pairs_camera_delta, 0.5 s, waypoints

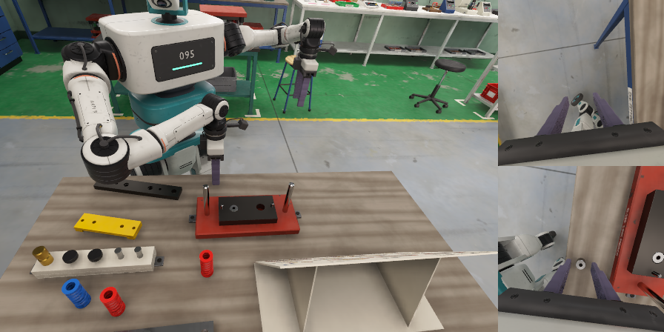R -113 31 881, -7 75 66, 11 66 -74, 50. L 198 -268 1041, -7 75 65, 10 66 -75, 60. Base. Camera 643, 7 -75 -66

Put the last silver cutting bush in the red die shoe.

R: position x=-1 y=+4 z=+4 rotation rx=+0.0 ry=+0.0 rz=-0.1 grip=-36 | L: position x=+0 y=+0 z=+0 | base forward=+0 left=+0 turn_left=+0.0
